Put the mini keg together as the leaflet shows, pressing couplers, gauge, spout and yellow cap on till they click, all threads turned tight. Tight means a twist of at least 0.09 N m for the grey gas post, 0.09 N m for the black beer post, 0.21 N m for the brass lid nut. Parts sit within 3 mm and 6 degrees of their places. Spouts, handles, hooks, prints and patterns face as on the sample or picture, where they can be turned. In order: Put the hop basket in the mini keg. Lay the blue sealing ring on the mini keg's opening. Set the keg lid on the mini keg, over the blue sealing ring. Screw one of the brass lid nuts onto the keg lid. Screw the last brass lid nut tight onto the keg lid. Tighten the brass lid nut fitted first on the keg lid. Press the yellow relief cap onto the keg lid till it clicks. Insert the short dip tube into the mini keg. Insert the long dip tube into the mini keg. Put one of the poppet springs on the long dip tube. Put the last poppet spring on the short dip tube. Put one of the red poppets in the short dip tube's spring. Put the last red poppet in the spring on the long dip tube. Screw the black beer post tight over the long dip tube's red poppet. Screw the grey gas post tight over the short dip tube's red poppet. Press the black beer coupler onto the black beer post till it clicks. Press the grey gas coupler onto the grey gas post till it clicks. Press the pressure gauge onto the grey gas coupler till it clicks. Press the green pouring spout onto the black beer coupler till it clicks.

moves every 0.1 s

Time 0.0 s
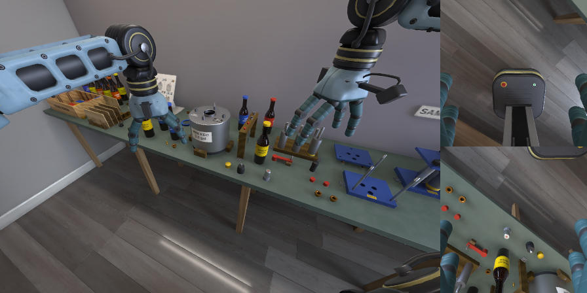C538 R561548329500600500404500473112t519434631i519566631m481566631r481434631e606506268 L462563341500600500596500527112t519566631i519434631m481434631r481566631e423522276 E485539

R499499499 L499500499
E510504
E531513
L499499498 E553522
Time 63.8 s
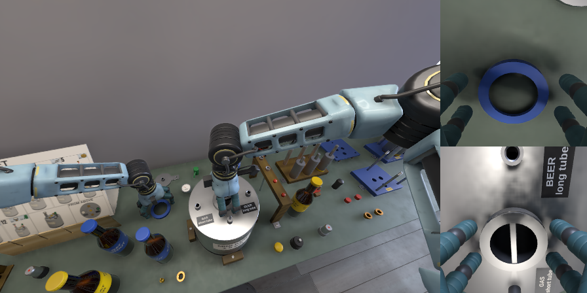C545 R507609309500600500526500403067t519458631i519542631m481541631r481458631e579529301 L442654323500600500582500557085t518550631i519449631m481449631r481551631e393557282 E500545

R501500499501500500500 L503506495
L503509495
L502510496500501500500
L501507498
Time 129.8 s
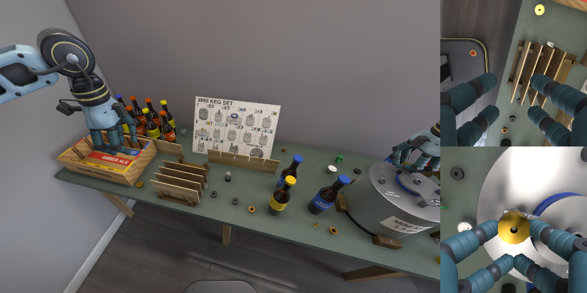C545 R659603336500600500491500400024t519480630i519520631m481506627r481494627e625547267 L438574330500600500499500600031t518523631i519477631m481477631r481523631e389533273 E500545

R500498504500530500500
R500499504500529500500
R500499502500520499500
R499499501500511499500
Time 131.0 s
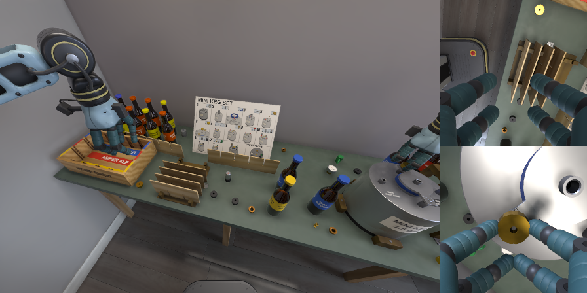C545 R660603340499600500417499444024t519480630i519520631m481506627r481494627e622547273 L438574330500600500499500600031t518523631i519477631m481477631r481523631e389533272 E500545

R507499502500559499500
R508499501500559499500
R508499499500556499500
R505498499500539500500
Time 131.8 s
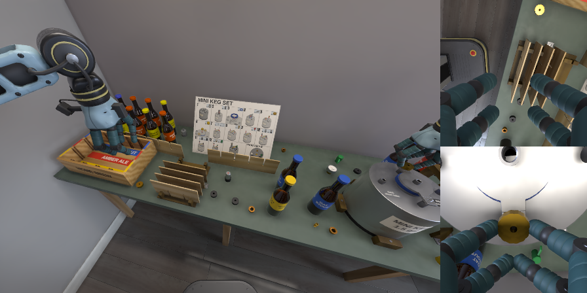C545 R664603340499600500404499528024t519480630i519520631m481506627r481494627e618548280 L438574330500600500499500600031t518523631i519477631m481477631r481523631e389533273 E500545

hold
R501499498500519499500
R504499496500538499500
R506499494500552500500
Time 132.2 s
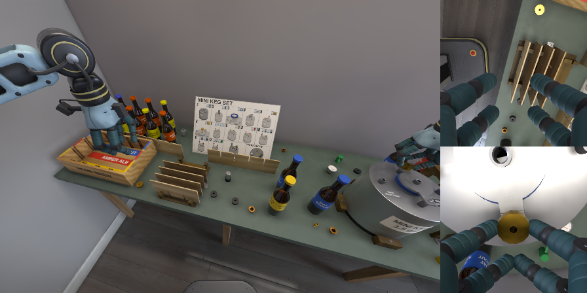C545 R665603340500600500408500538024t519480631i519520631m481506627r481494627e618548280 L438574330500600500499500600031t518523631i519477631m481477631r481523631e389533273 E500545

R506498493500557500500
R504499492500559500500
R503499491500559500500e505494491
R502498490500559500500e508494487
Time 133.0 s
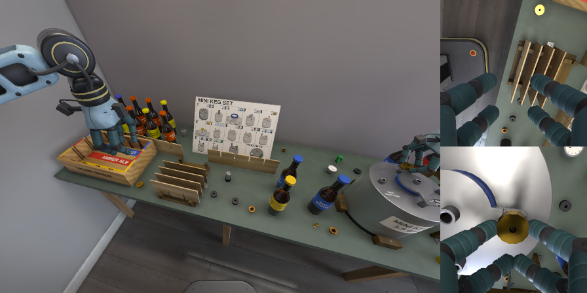C545 R668603335500600500509500600024t519480631i519519631m481506627r481494627e621546274 L438574330500600500499500600031t518523631i519477631m481477631r481523631e389533273 E500545

hold
hold
hold
R498499497500513500500
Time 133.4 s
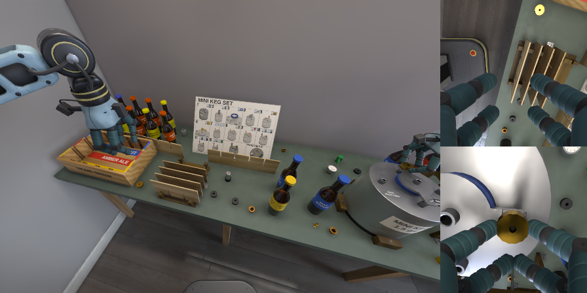C545 R668603335500600500511500599024t519479631i519519631m481506627r481494627e621546275 L438574330500600500499500600031t518523631i519477631m481477631r481523631e389533273 E500545

R498499495500525500500
R498498495501523500500
R498498496501514500500
hold
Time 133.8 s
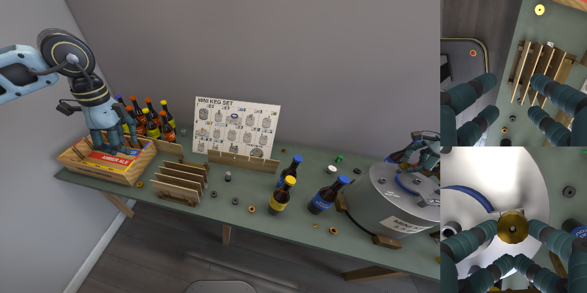C545 R667603334500600500533500594024t519479631i519519631m481506627r481494627e623546272 L438574330500600500499500600031t518523631i519477631m481477631r481523631e389533273 E500545

R499499499500501500500
hold
hold
hold
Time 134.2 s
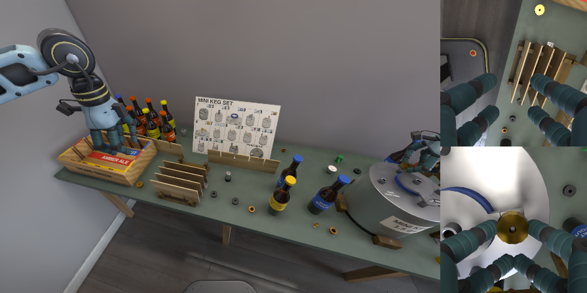C545 R667603334500600500534500594024t519479631i519519631m481507627r481493627e623546272 L438574330500600500499500600031t518523631i519477631m481477631r481523631e389533273 E500545

Rt500506498i500491497m500498499r500502499
Rt499500500i500501500m500500501r500499500
Rt500498500i500502500m500502500r500498500
Rt500496500i500504500m500504500r500496500
Rt500495500i500506500m500512501r500489502
R499499498t500495500i500504500m500514503r500487503
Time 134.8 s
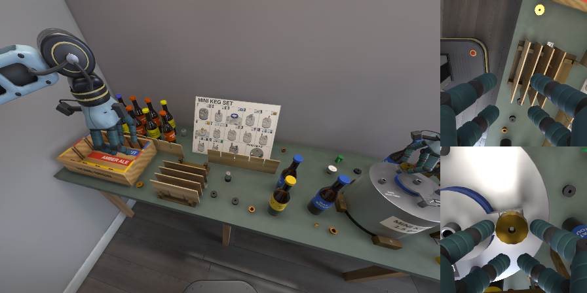C545 R667603334500600500534500594034t519474631i519524631m481514628r481486628e623546272 L438574330500600500499500600031t518523631i519477631m481477631r481523631e389533272 E500545

Rt500499500m500513503r500488503
Rt500501500r500491502
R499499499500499500500t500502500m500505501
R499499499500497500500
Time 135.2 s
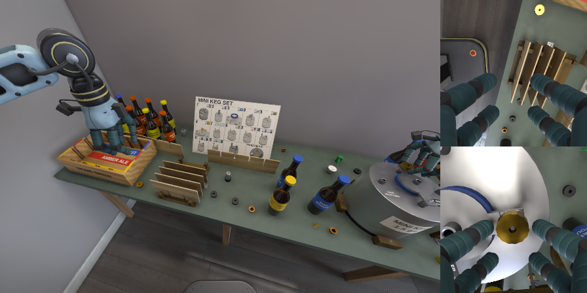C545 R668603334500600500534500594035t519474631i519525631m481524631r481476631e623546272 L438574330500600500499500600031t518523631i519477631m481477631r481523631e389533272 E500545

R499499500500493500500
R499498501500486500500r500499500
R499498503500473500500m500501500
R499499506500456500500
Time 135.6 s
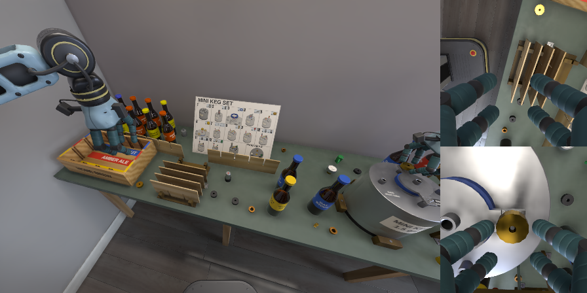C545 R668603335499600500513500599035t519474631i519525631m481525631r481475631e622546273 L438574330500600500499500600031t518523631i519477631m481477631r481523631e389533272 E500545

R498499508500442500500
R496499509501434499500
R494499508501432499500
R493499507500431500500
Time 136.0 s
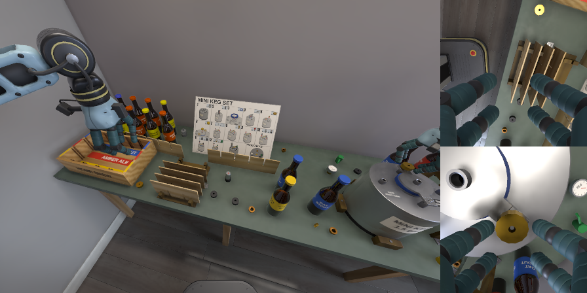C545 R667603338500600500441500581035t519474631i519525631m481525631r481475631e619547278 L439574330500600500499500600031t518523631i519477631m481477631r481523631e389533272 E500545

R491499505500431500500
R489499504500431500500
R488499502501431499500
R488499500501431500500
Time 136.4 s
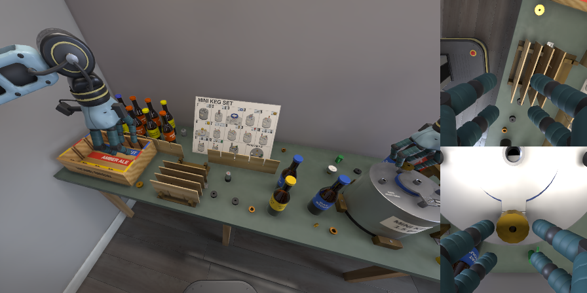C545 R664603340500600500401500513035t519474631i519525631m481525631r481475631e619547278 L439574330500600500499500600031t518523631i519477631m481477631r481523631e389533272 E500545

R488499498500431500500
R489499496500432500500
R490499494500432500500e507496486
R491498492501432500500e509496484
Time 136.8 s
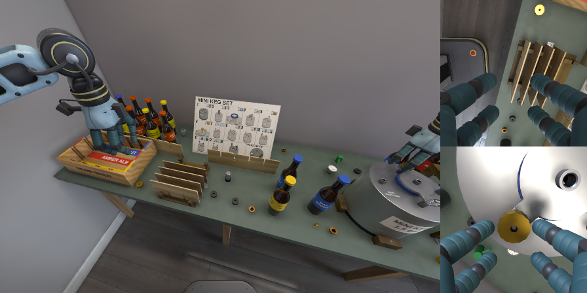C545 R660603339500600500422500437035t519474631i519525631m481525631r481475631e622547273 L438574330500600500499500600031t518523631i519477631m481477631r481523631e389533272 E500545

R492499490500431500500e508497485
R494499489500431500500
R496499488500431500500
R498499488500432500500
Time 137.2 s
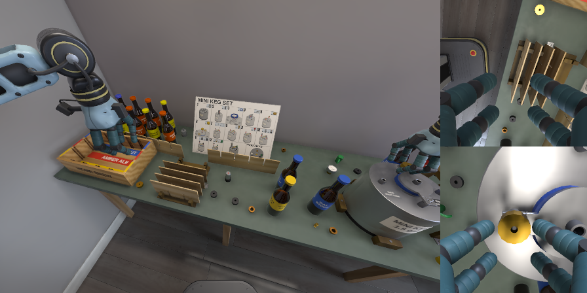C545 R659603337500600500483500401035t519474631i519525631m481525631r481475631e625546267 L438574330500600500499500600031t518523631i519477631m481477631r481523631e389533272 E500545

R500499488500432500500
R502499489500432500500
R504499490500431500500
R506499491500431500500
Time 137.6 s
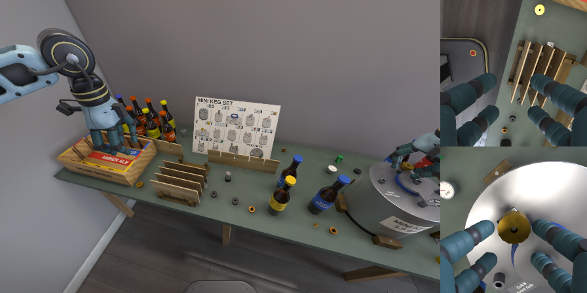C545 R660603333500600500567500426035t519474631i519525631m481525631r481475631e627547263 L438574330500600500499500600031t518523631i519477631m481477631r481523631e389533272 E500545

R508499492500431500500
R509499494500431500500
R510499496500431500500e498498507
R510499499500431500500e496498510
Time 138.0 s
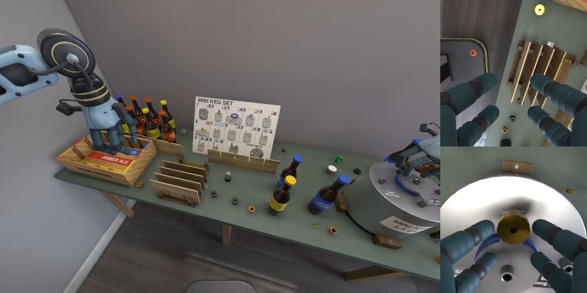C545 R662603331500600500599500488035t519474631i519525631m481525631r481475631e627548263 L438574330500600500499500600031t518523631i519477631m481477631r481523631e389533272 E500545

R509499501500432500500e495498513
R508499503500431500500e493498514
R507499503501442500500
R504498502501462500500
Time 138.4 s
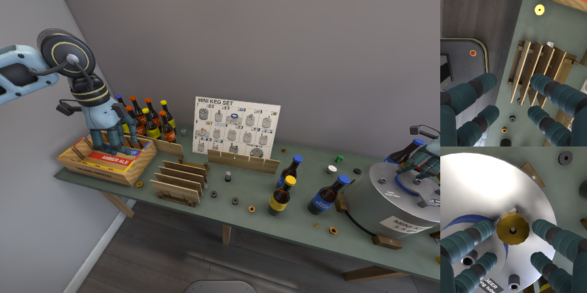C545 R666603332500600500575500566035t519474631i519525631m481525631r481475631e625547267 L438574330500600500499500600031t518523631i519477631m481477631r481523631e389533272 E500545

R502499500500481500500
hold
R499499499
hold
hold
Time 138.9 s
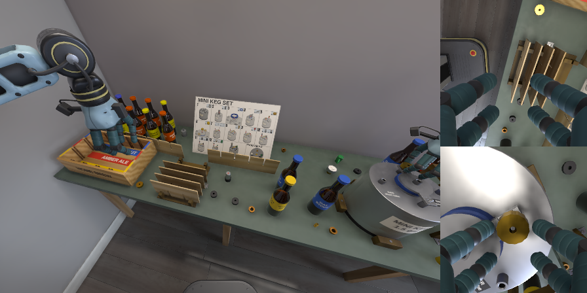C545 R666603333500600500568500574035t519474631i519525631m481525631r481475631e625547268 L438574330500600500499500600031t518523631i519477631m481477631r481523631e389533272 E500545

Rt500511500i500489500m500489500r500511500
Rt500503499i500495499m500496499r500504499
Rt500503500i500496500m500497500r500503500
Rt500499500i500500499m500496500r500504500
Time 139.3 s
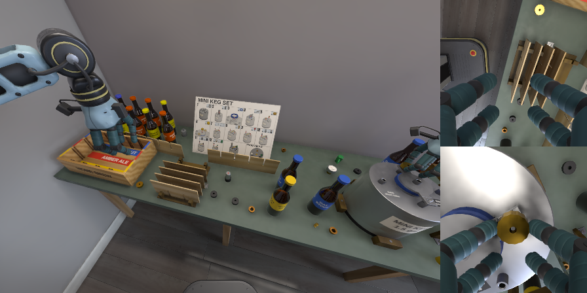C545 R666603333500600500568500574027t519478631i519521631m481520630r481480630e625547268 L438574330500600500499500600031t518523631i519477631m481477631r481523631e389533272 E500545

Rm500497501r500504501
Rm500496500
Rt500501500i500498500m500499500r500501500
Rt500506498i500492498m500494497r500506497
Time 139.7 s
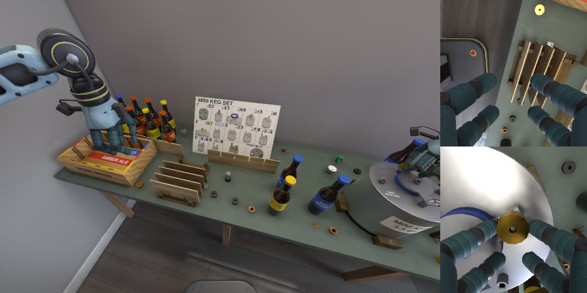C545 R666603333500600500568500574026t519478631i519521631m481516631r481484631e625547268 L438574330500600500499500600031t518523631i519477631m481477631r481523631e389533272 E500545

Rt500510497i500486496m500488495r500512495
Rt500511496i500484494m500486494r500514494
R499499498500501500500t500510497m500490496r500510496
R498499498500504500500t500511497i500484494m500494498
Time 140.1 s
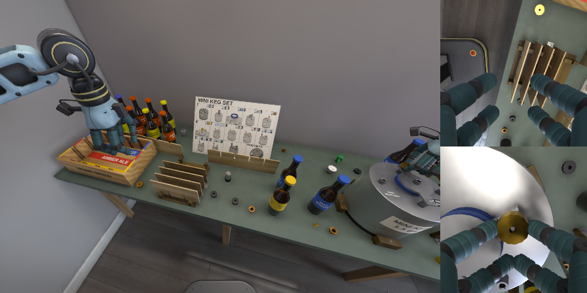C545 R666603333500600500568500573023t519480630i519519630m481506627r481494627e625547268 L438574330500600500499500600031t518523631i519477631m481477631r481523631e389533272 E500545

R497498497500516500500
R494498496500533500500
R492499495500548500500
R491499495500555500500
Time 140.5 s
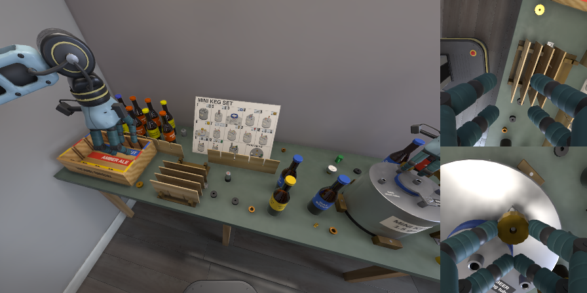C545 R665603332500600500591500541023t518480631i519519630m481506627r481494627e626547266 L438574330500600500499500600031t518523631i519477631m481477631r481523631e389533272 E500545

R490499496500558500500
R489498498500559500500
R489498500500559500500
R489499501500559500500
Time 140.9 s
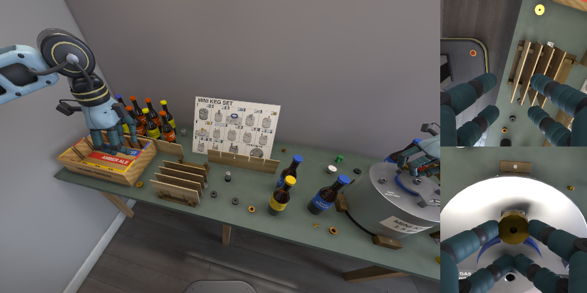C545 R662603331500600500598500482023t518481631i519519630m481506627r481494627e627548263 L438574330500600500499500600031t518523631i519477631m481477631r481523631e389533272 E500545

R491499502500549500500
R494499501500531500500
hold
hold
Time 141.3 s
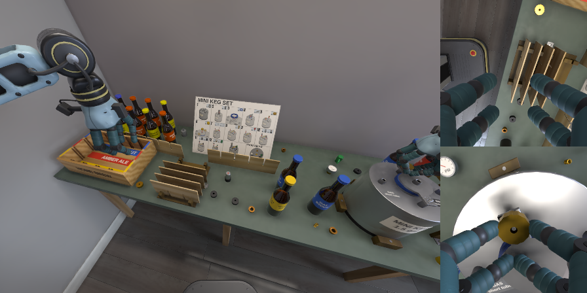C545 R660604332500600500581500442023t518481631i519520631m481506627r481494627e627548263 L438574330500600500499500600031t518523631i519477631m481477631r481523631e389533272 E500545

hold
hold
R496498501500519500500
R494498503500539500500e498496505
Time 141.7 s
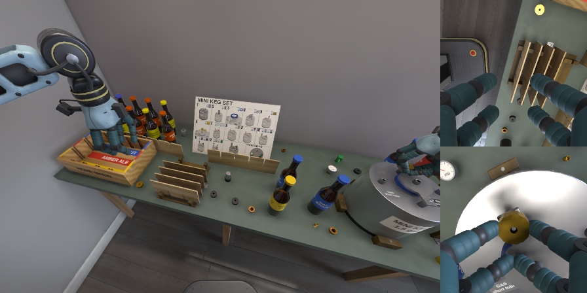C545 R660603332500600500574500433023t518481631i519520631m481506627r481494627e627548263 L438574330500600500499500600031t518523631i519477631m481477631r481523631e389533272 E500545

R493499506500553500500e497496508
R494499507500557500500e496496509
R495499508500559500500
R497499508500559500500
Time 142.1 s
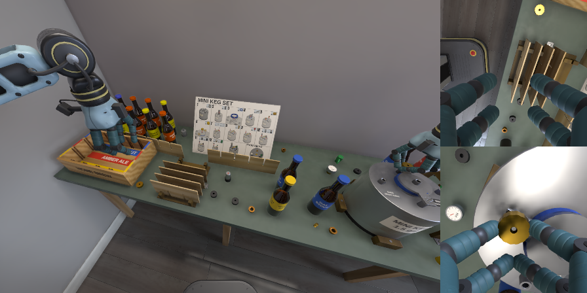C545 R658604335499600500517500401022t518481631i519520631m481506627r481494627e626547265 L438574330500600500499500600031t518523631i519477631m481477631r481523631e389533273 E500545

R499499508500559500500
R500499508500556500500
R500499505500540499500
R500498502500522499500
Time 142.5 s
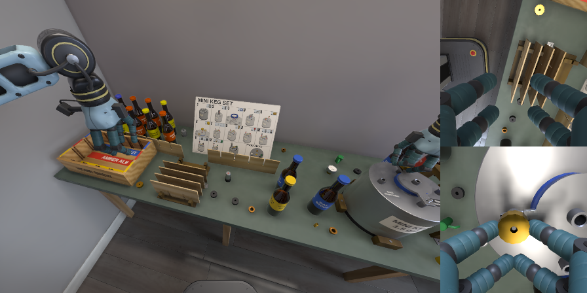C545 R659604338500600500460500408022t518481631i519520631m481506627r481494627e624547269 L438574330500600500499500600031t518523631i519477631m481477631r481523631e389533272 E500545

R499498500
hold
Rt501509497i499482494
R498499499500500500500
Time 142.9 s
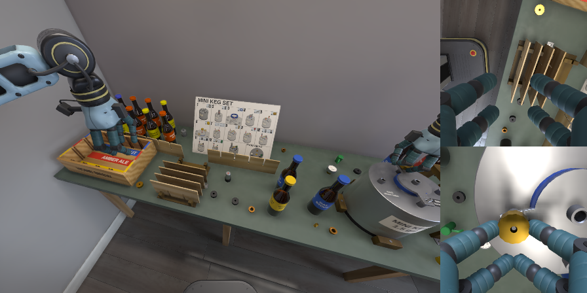C545 R659604338500600500457500410022t518481631i519520631m481506627r481494627e624547269 L438574330500600500499500600031t518523631i519477631m481477631r481523631e389533272 E500545

hold
R500499500500511500500t500514495i499476489m500489494r500512494
R501499503500527500500t500515494i499474488m500487493r500513493
R503499504500542500500t500517494i499473488m500486493r500514493
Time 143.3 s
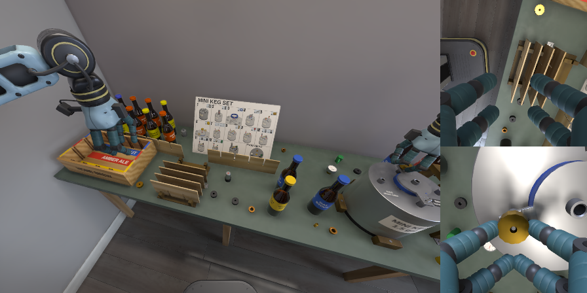C545 R659604339500600500442500419022t518481630i519519631m481506627r481494627e624547270 L438574330500600500499500600031t518523631i519477631m481477631r481523631e389533272 E500545

R504499505500549500500i499473488
R504498503500541500500i499473488
Ri499473488
R500499500i499473488
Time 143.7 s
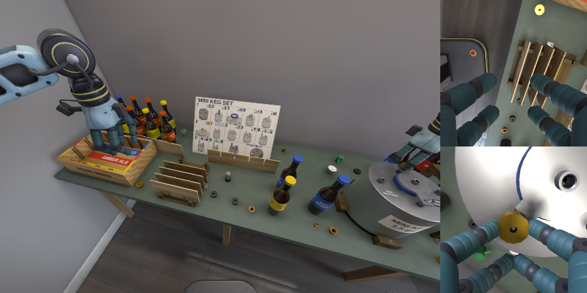C545 R661604340500600500414500449022t517481631i519519631m481505627r481494627e622547273 L438574330500600500499500600031t518523631i519477631m481477631r481523631e389533272 E500545

hold
R499499499500502500500
Ri499473488
Ri499473488
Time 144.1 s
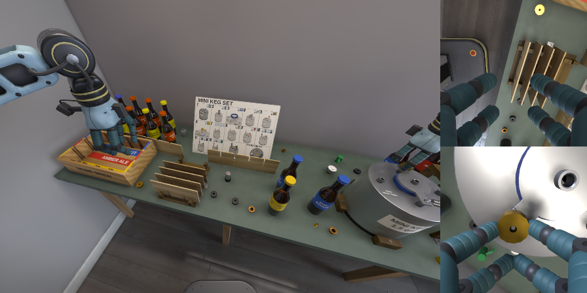C545 R661604340500600500413500450022t517481631i519519631m481505627r481494627e622547274 L438574330500600500499500600031t518523631i519477631m481477631r481523631e389533272 E500545

Ri498473488
R499499499500503500500t502520492i498469484m500482490r500518489
R500499500500513500500t502522490i498466481m500479487r500521486
R502499501500523500500i498465481r500522486
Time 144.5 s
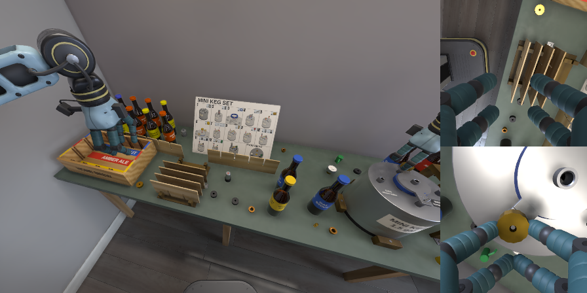C545 R661604340499600500410499457022t518481631i519519631m481505627r481495627e621547274 L438574330500600500499500600031t518523631i519477631m481477631r481523631e389533272 E500545

R503499501500531500500t501523490i498465480m500479486
R503499500500531499500i498465480
R502499497500522499500i498467481
Ri498468482
